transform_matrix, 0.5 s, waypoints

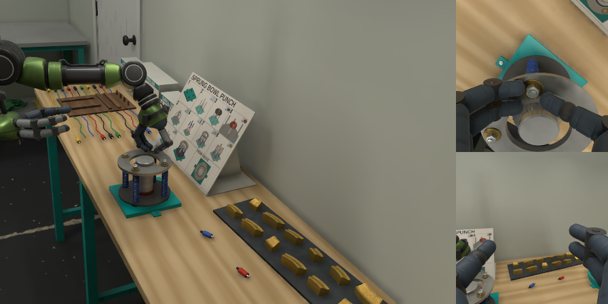R 331 -176 359, 95 -26 17, -28 -96 9, 86, tips 0 -52 146, 12 51 146, -12 51 147. L 620 18 132, 0 0 -100, 53 -85 0, 16, tips 0 17 129, 12 -16 131, -12 -16 130. Base. Camera 148 -1189 783, 47 77 -44, 87 -48 9
right matrix: -0.141 -0.276 0.951 0.331 0.136 -0.957 -0.257 -0.176 0.981 0.093 0.173 0.359; gripper: 0.086; thumb: 0.000 -0.052 0.146; index: 0.012 0.051 0.146; middle: -0.012 0.051 0.147
left matrix: 0.846 0.534 0.002 0.620 0.534 -0.846 0.003 0.018 0.003 -0.002 -1.000 0.132; gripper: 0.016; thumb: 0.000 0.017 0.129; index: 0.012 -0.016 0.131; middle: -0.012 -0.016 0.130
base: 0.000 0.000 0.000

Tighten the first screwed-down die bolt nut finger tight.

right matrix: -0.142 -0.276 0.951 0.332 0.135 -0.957 -0.258 -0.176 0.981 0.092 0.173 0.359; middle: -0.012 0.051 0.146
left matrix: 0.846 0.533 0.001 0.620 0.533 -0.846 0.003 0.018 0.003 -0.002 -1.000 0.132; gripper: 0.005; thumb: 0.000 0.013 0.130; index: 0.012 -0.011 0.130; middle: -0.012 -0.007 0.131
